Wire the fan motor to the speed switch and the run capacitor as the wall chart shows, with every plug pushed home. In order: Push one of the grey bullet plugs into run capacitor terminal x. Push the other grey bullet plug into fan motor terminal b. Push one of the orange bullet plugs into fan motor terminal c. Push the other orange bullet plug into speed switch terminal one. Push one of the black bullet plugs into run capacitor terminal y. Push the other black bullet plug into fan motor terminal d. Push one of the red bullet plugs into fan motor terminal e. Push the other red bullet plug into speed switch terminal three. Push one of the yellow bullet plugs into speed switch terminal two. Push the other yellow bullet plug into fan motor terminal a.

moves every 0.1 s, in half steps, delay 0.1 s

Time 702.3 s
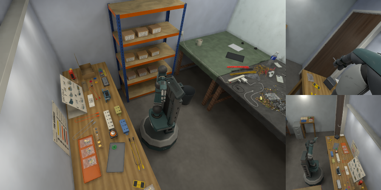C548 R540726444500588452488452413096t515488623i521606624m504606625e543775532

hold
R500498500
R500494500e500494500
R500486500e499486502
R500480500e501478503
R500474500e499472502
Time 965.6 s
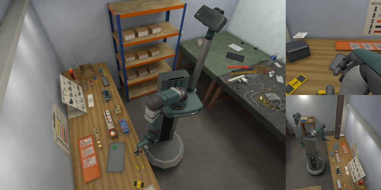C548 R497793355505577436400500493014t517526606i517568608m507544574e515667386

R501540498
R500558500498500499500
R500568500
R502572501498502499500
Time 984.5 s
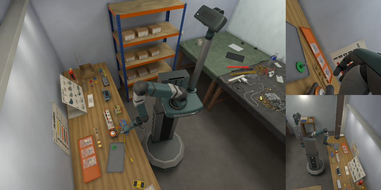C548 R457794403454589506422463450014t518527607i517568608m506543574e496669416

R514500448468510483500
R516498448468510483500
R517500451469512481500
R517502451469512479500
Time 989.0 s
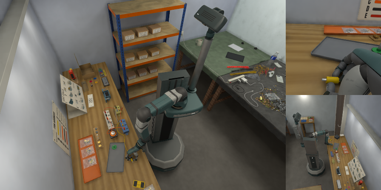C548 R475828356499580440400500503005t518532606i518560607m506543572e501700387

Rm500500497
Ri500498500m500500497
R500500500t500504499i500496499m500500497
R500494500m500500497
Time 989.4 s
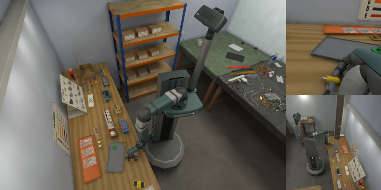C548 R475828356499580440400500503002t518534605i519558607m506543568e501700387

R500486500m500500497
R500478500t500502499i500498499
R500472500i500498500m500501499
R500470500m500501501
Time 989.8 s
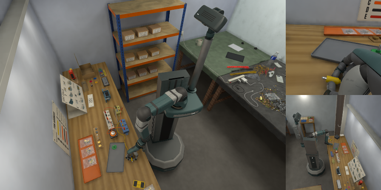C548 R475825356499580440400500503002t518534606i518558607m506544565e501696387

R498472499
R500484500t500501500m500500502
hold
hold
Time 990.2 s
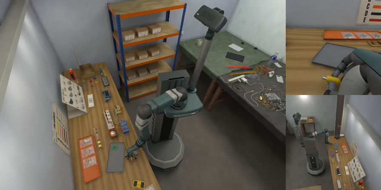C548 R475821356499580440400500503003t518534606i518558608m506544566e501692388

hold
hold
R501510490496500501500
R500520481494500500500
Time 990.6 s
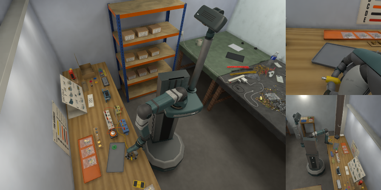C548 R475821356498579439400500503003t518533606i518558608m506544567e502694387

R498526476491502501500
R500526477489502501500
R500524477489502501500
R499522478492502499500
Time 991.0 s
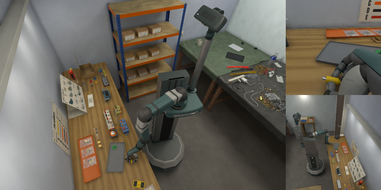C548 R475826351498575434400500504003t518533606i518558608m506544567e502701385

R498514487
hold
Rt500503499i501497499
R502502501500500500500
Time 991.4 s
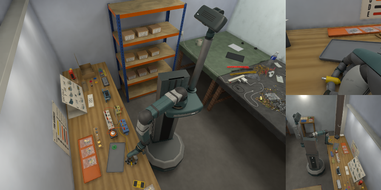C548 R474828348498573432400501505003t518533607i518558607m506544567e503704384

Rt500504498i501496498m500500499
Ri500497499
Rt500501500i500499500
Rt500498500i500501500m500500501
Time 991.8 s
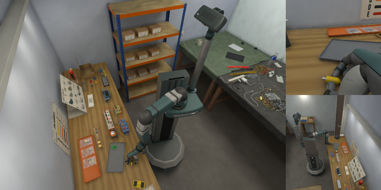C548 R474828348497573432400501505002t518534606i519558607m506544566e503704384

Rt500496500i500503500m500500501
Rt499495500i499505500
Rt499495501i499508501m500500504
Rt499496501i499508501m500499505
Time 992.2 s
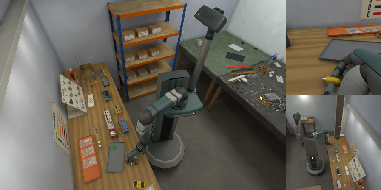C548 R474828348498573432400501505008t518529606i519561607m506544567e503704384

Rt499497500i499506501m500500505
Ri499504501m500500504
Rm500500503
Rt500503499i500498499
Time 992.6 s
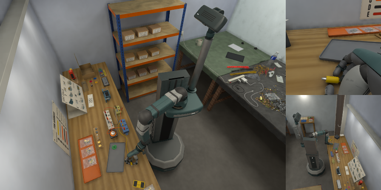C548 R474828349497573432400501505014t518526606i518566607m506544573e503704384

Rt500505499i500496499m500500498
Rt500506498i500495498m500500497
Rm500500497
Rt500503499i500497499m500500497
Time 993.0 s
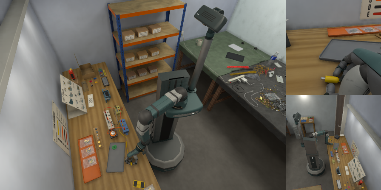C548 R474828349497573432400501505007t518531605i518563606m506543571e503704384

Rt500501500i500498500m500500497
Rt500496502i499504502m500499503
Rm500500506
Rt500496502
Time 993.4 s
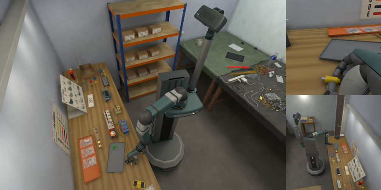C548 R474828348498573432400501505006t518531605i518562606m506543571e503704384

R499502504t499497501i499503502m500501502
R496502505500502500500i499503502m500501501
R499504504
hold
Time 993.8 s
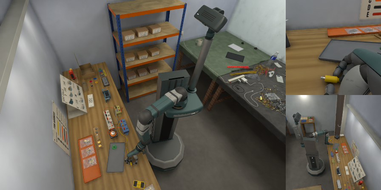C548 R474828349497573432400501505011t518528607i518565607m506544574e502704384

R500506500500500500500
hold
Rm499500501
hold
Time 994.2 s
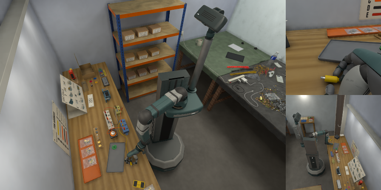C548 R474828349497573432400500505012t518528606i518565607m506544574e502704384

Rt500505500i500496501
Rm501500500
Ri501495500
Rt500503500i501495500
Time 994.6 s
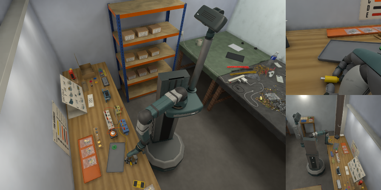C548 R473828349496573432400500505006t518532607i518563608m506543575e502704384

Ri501495500
Rt499499500i499500500m499500500
Rt500500499i500497499m499500499
Rt500502498i500496498m500500497
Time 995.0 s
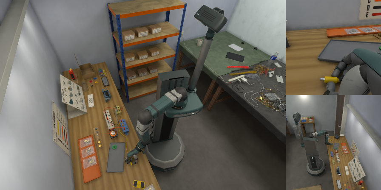C548 R474828349497573432400500505004t518533606i518560608m506543574e502704384

Rm500500497
Rm500500497
Rm500500497
Rm500500497
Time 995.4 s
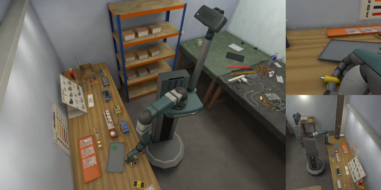C548 R474828349497573432400500505002t518534605i518558607m506543571e502704384

Ri501497500m500500497
R502502501t500503499i501496499m500500497
R502496501t500504499i501495499m500500497
R502488501m500500497
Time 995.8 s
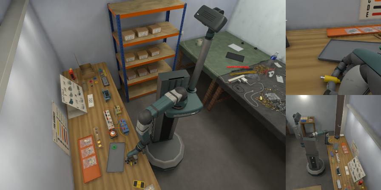C548 R474828349497573432400500505002t518534606i519558607m506544567e502704384

R500478500i500496499
R500474500t500502499i500498499m500501499
R500470500m500501501
R501472498
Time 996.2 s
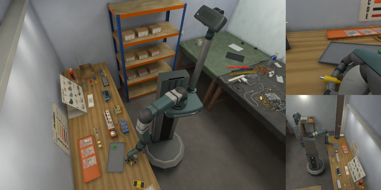C548 R474824349497573432400500505002t518534606i519558608m506544564e503698385

Rm500500502
R500496500
hold
hold
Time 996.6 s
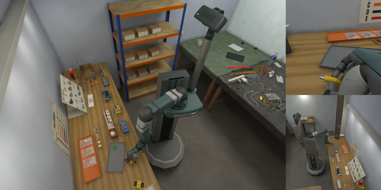C548 R474821349497573432400501505002t518534606i519558607m506544566e503696385

hold
R495480502501498503500i500497499m500500501
R490462505504498506500t500505498i501494498
R480448514509494511500t500507497i501493497m500500498
R470440519515492518500
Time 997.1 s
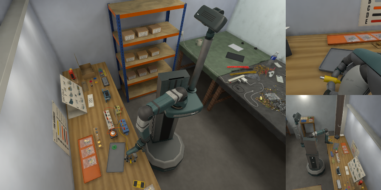C548 R472814351495575434400496503002t518534606i519557608m506544566e503690387

R462436525519490524500t500508497i501493497m500500497
R458438530523488525500m500501498
R457438534525488526500
R456438536525488526500
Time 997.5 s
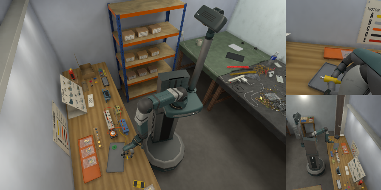C548 R464803356487582445402481494001t518534607i518557608m506545563e502677394

R458438536525488526500
R458440536525490526500
R457448540527490526500
R455458544528492524500
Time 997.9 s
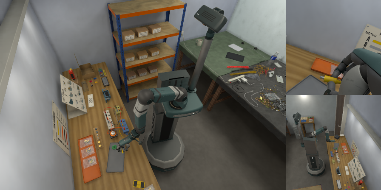C548 R454790365475588459408465481002t518534607i518557608m506545563e504667402

R453472550528492522500t500508496i501492496
R451484555530494523500i501493496m500500499
R452494560530496523500t501509495i502492495
R453498562530496523500t501511494i502490494
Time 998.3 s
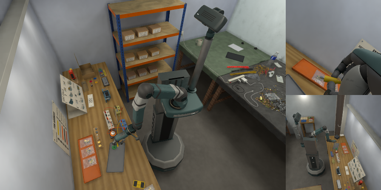C548 R444785376461589477417455468002t518534607i519557608m506545563e502664409

R455500565531496521500t501512493i502489494
R456502567533498520500t501513492i502488493
R457502570533498520500t501515492i503487492
R460502569533498520500t501515491i502486491
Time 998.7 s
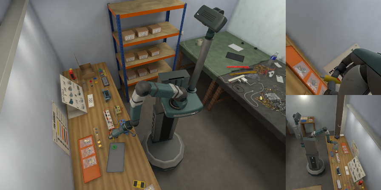C548 R434785390448585497425452455001t518535606i521556607m506545562e498667415

R461506569532498517500
R465510571535500516500t502513493i502488493
R469514572535500516500t501512494i501489494
R472518571535500516500t501507497i501493497
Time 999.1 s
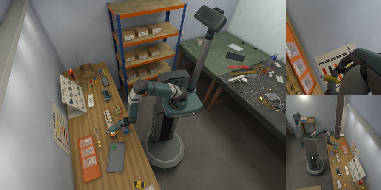C548 R426786406437576516431456442001t518535606i519556607m506545562e494671422

R472522569535500514500
R474524569535500514500
R478524571536502512500
R480524569534502512500
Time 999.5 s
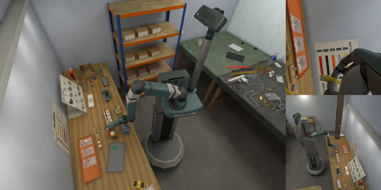C548 R420790421430562534436465432001t518535606i519556608m506545562e489679428

R483530562530502510500
R488536553527502507500
R491546537520502505500
R497552520509502503500
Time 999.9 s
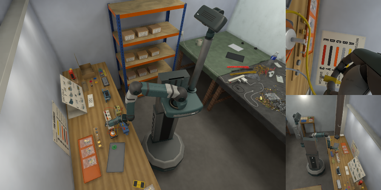C548 R416796433427549547437476426001t518534606i519556608m506545562e486689433

R499550508504500501500
R499540502
R500524500
hold
